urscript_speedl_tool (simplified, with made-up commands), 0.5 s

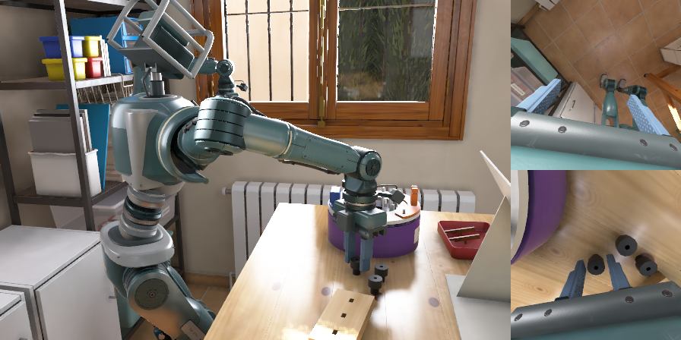R 199 435 831, -1 100 -2, 48 -1 -88, 35. L -111 278 1649, 0 100 0, 48 0 -88, 110. Base. Camera 465, -1 27 96, 100 3 0

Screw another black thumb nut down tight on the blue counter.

right: speedl(in_tool([0.001, 0.000, 0.001, 0.00, 0.00, -0.05]), a=5)
right: rq_move(208)
left: speedl(in_tool([0.000, 0.000, 0.000, 0.00, 0.00, 0.00]), a=5)
left: rq_move(0)
set_base([0.000, 0.000, 0.000])
